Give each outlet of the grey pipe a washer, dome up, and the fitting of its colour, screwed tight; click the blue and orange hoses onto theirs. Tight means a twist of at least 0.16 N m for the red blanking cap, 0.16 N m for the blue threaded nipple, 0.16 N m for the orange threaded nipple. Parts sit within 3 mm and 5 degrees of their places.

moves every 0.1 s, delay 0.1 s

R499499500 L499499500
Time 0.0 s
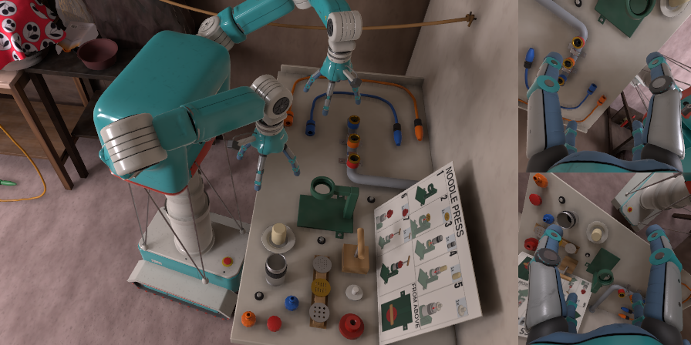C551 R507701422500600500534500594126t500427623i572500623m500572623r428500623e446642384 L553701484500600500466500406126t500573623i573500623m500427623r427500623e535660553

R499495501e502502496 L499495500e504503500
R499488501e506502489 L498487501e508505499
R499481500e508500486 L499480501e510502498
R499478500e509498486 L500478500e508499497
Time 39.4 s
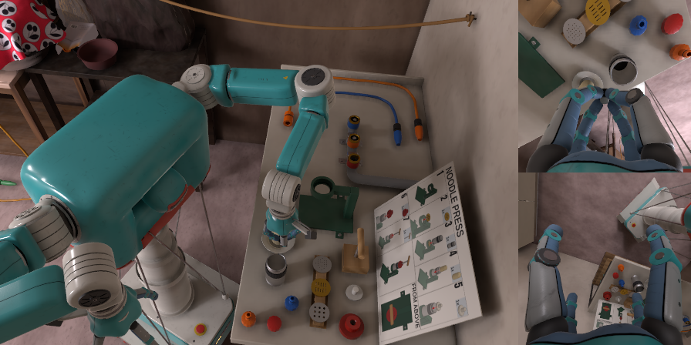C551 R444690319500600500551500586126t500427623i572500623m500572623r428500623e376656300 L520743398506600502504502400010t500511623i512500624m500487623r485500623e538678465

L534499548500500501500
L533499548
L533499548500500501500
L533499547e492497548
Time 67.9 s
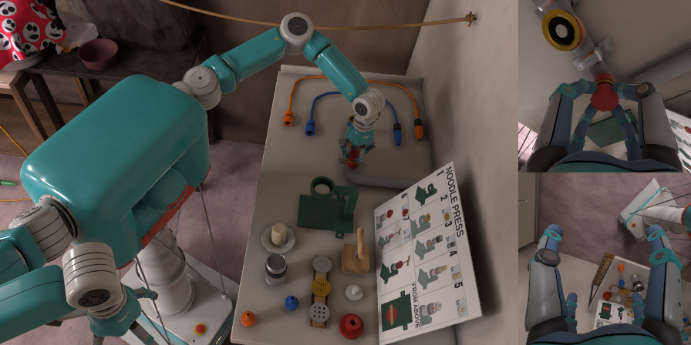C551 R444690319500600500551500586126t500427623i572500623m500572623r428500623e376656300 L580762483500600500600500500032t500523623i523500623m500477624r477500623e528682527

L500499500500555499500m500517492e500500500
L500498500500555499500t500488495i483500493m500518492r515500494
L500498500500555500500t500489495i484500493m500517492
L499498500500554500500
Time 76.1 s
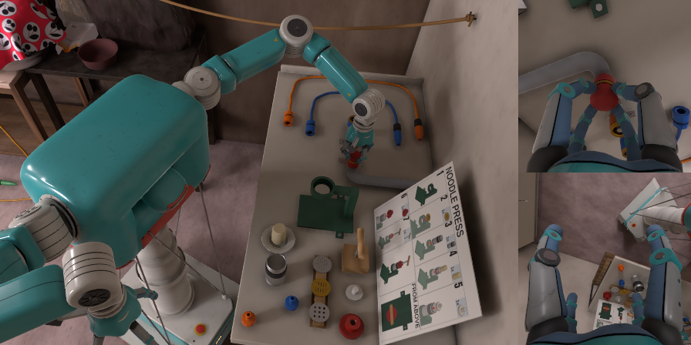C551 R444690319500600500551500586126t500427623i572500623m500572623r428500623e376656300 L580763483499600500402500481032t500522623i524500623m500477623r478500623e528684527

L500499500500555499500
L500499499500536500500r519500491
L500499499500515500500
hold
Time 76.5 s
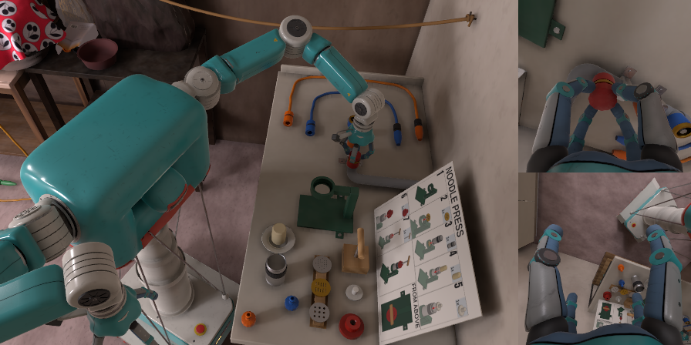C551 R444690319500600500551500586126t500427623i572500623m500572623r428500623e376656300 L580763484500600500409500541032t500522623i525500623m500477623r479500622e528685528

Li477500489
Lt500487495i482500493m500517493r514500494
L499498498t500496498i494500498m500506498r505500498
L499497498t500501500i501500500m500499500r499500500
Lt500502500i502500500m500498500r498500500
L499494499t500503500i503500500m500497500r498500500
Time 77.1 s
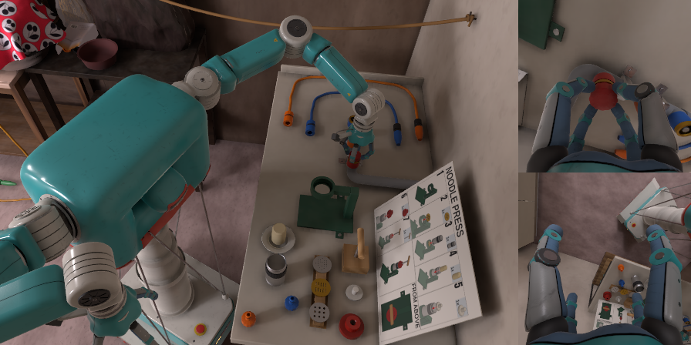C551 R444690319500600500551500586126t500427623i572500623m500572623r428500623e376656300 L580763483500600500409500542034t500524624i526500623m500476623r478500623e528685528

L499484499t500503500i504500500m500496500r497500500
L498472498500499500500t500509499i508500500m500492499r491500499
L494460493500491500500t500507499i505500500m500493500r491500500
L488455485500483500500r494500500e496484500
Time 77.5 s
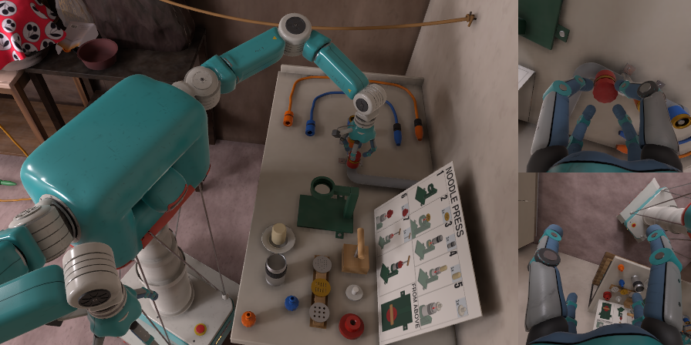C551 R444690319500600500551500586126t500427623i572500623m500572623r428500623e376656300 L580756483500600500410500543044t500528624i530500623m500471623r473500623e527683529

L478468470500479500500m500498500e500485494
L470485457500478501500
L467495452500479501500
L467498451500479500500
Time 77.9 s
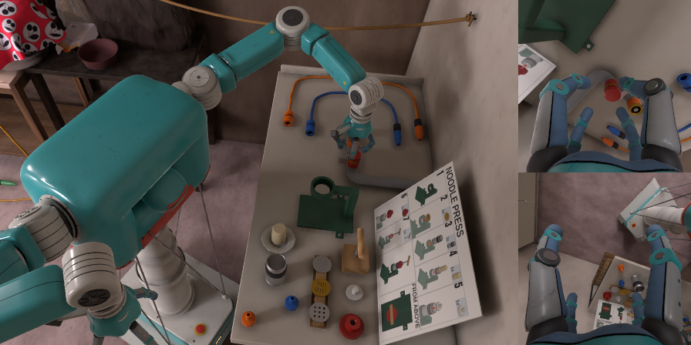C551 R444690319500600500551500586126t500427623i572500623m500572623r428500623e376656300 L571743470500600500401500515053t500533623i533500623m500467623r467500623e527677526

L467499452500480500500
L466499451500480501500
L467499451499479501500
L467498451499479500500e513497463
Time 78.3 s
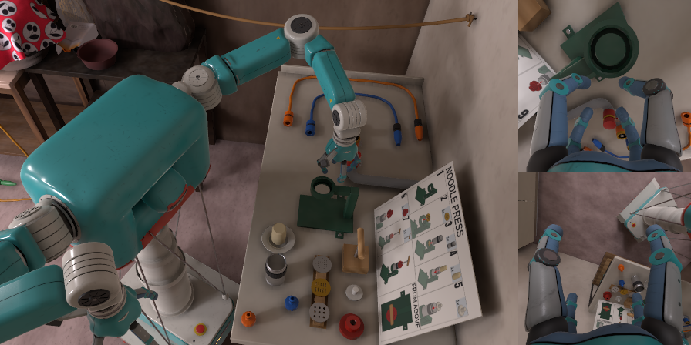C551 R444690319500600500551500586126t500427623i572500623m500572623r428500623e376656300 L557743449500600501401500485053t500533623i533500623m500467623r467500623e533677516

L466498452500479500500e512496458
L466499452500480500500e510497456
L467499451499480500500e507497453
L467499452499479500500
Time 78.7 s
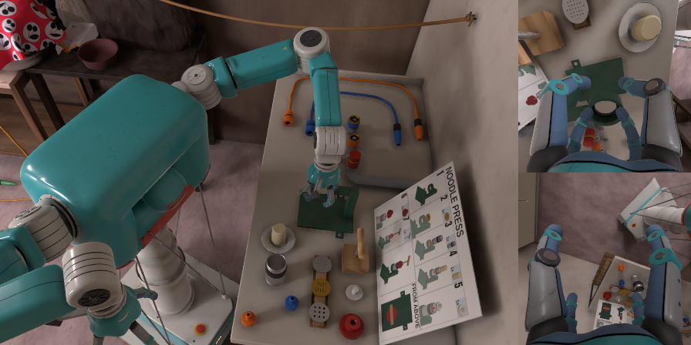C551 R444690319500600500551500586126t500427623i572500623m500572623r428500623e376656300 L543743427500600500410500456053t500533623i533500623m500467623r467500623e538676498

L467498452500479501500
L467498451500479501500
L466499451500479500500
L466499451499480500500
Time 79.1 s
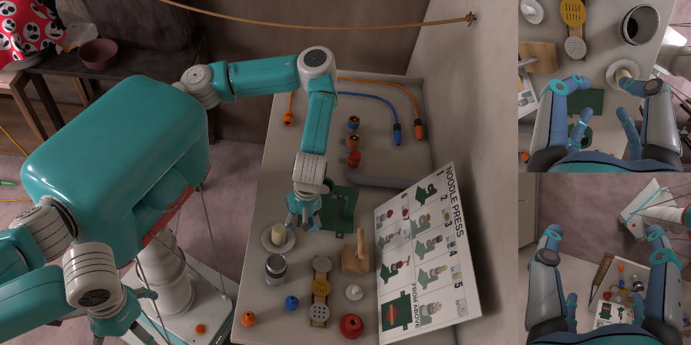C551 R444690319500600500551500586126t500427623i572500623m500572623r428500623e376656300 L529743405499600501428500431053t500533623i533500623m500467623r467500623e539676476

L467499452499480500500
L467498452500480500500
L466498451500480500500
L467500451499479500500e472500451
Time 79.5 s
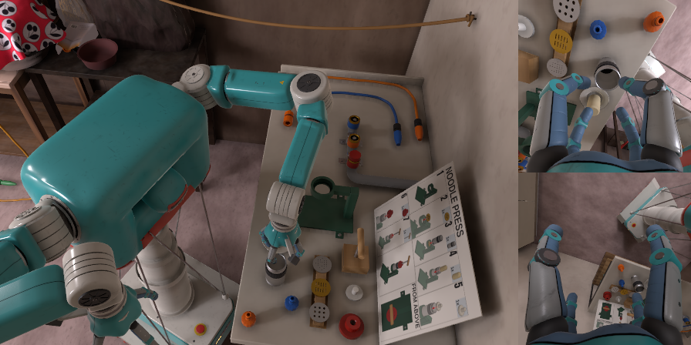C551 R444690319500600500551500586126t500427623i572500623m500572623r428500623e376656300 L515743384500600501452500412053t500533623i533500623m500467623r467500623e533676452

L468506454499478500500
L470514457500478500500
L477529467500478500500
L485541478499480500500
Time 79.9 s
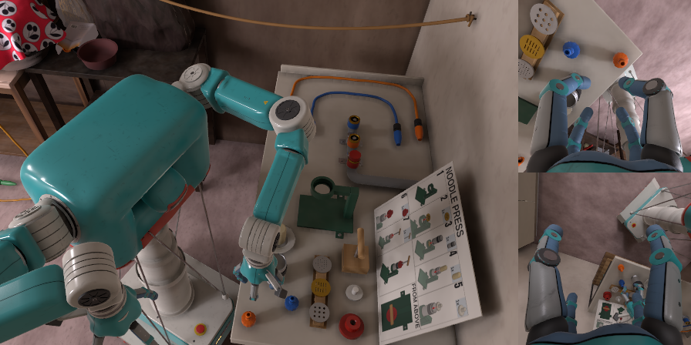C551 R444690319500600500551500586126t500427623i572500623m500572623r428500623e376656300 L501746363499600501482501402053t500533623i533500623m500467623r467500623e520679431

L492538489499485500500
L496526494499490499500
L498513497500495499500
L499504500500498500500
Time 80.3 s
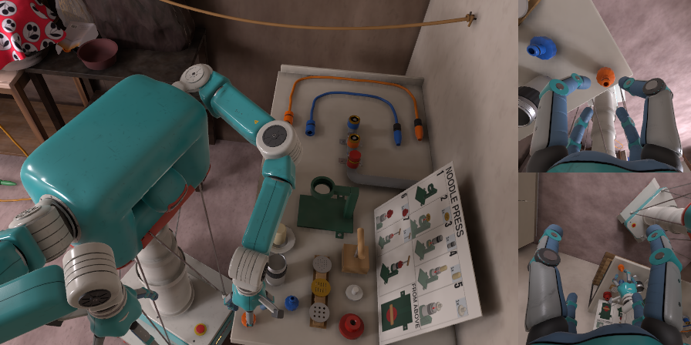C551 R444690319500600500551500586126t500427623i572500623m500572623r428500623e376656300 L497762356500600500506500400053t500533623i533500623m500467623r467500623e514688424

L500499501
hold
L499500500
L499509501
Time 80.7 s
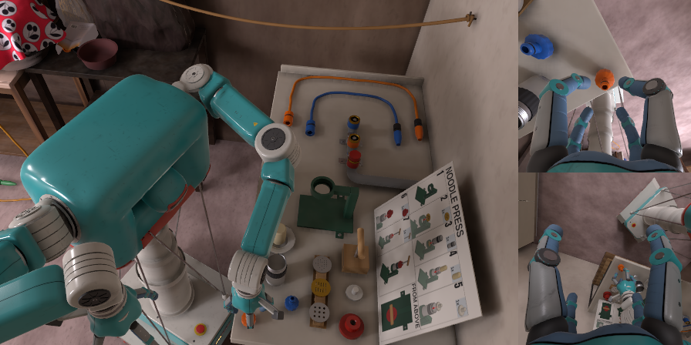C551 R444690319500600500551500586126t500427623i572500623m500572623r428500623e376656300 L496763356500600500508500400053t500533623i533500623m500467623r467500623e513689424

L499519501
L499526501
L499528501
L499524501
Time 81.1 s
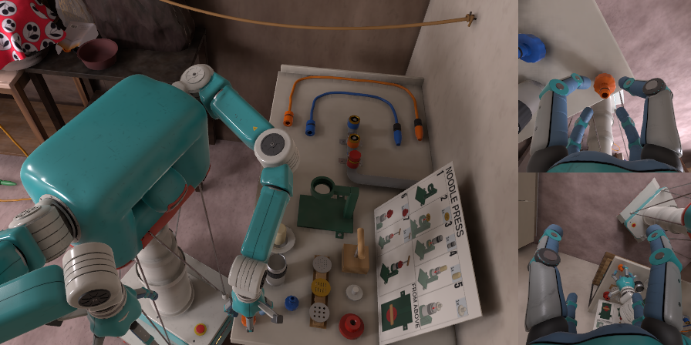C551 R444690319500600500551500586126t500427623i572500623m500572623r428500623e376656300 L496771356500600500508500400053t500533623i533500623m500467623r467500623e513694423

L499517500
L500508500
hold
hold
